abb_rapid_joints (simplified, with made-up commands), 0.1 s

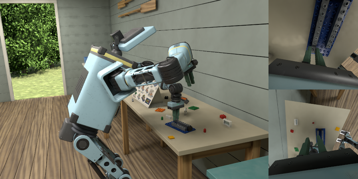R joints 143 63 -93 119 -85 91 -57, 474 -298 323, 31 0 -95, -88 -38 -29, 24. L joints 116 -9 -112 69 -83 69 1, 483 -101 40, 0 0 -100, -97 -25 0, 14. Torso joints 401. Base. Camera -244 -1464 615, 30 93 -23, 95 -31 -4
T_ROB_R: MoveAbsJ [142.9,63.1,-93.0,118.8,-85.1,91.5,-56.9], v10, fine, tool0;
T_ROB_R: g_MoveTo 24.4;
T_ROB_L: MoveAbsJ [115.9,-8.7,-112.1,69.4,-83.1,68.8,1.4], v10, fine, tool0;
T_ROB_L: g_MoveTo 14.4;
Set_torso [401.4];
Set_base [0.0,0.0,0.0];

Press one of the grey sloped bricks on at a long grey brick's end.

T_ROB_L: MoveAbsJ [115.5,-9.8,-112.3,67.8,-83.0,69.3,0.9], v80, fine, tool0;
T_ROB_L: g_MoveTo 0.4;
Set_base [0.1,0.2,0.0];
